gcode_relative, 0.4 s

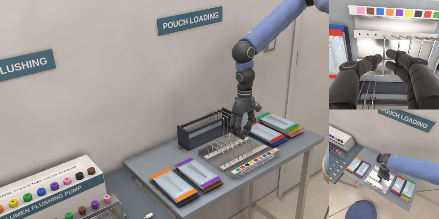R 577 -255 101, -1 1 -100, 31 95 1, 7, tips 0 -15 177, 15 13 178, -15 14 177. Base. Camera 21 936 859, 57 -69 -44, -79 -61 -6

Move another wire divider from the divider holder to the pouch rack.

G91 G1 X16.2 Y-3.1 Z24.5 A0.0 B0.0 C0.0 S7.5
M100 (index) 0.0 1.0 -0.1
M100 (middle) 0.0 -0.3 0.7
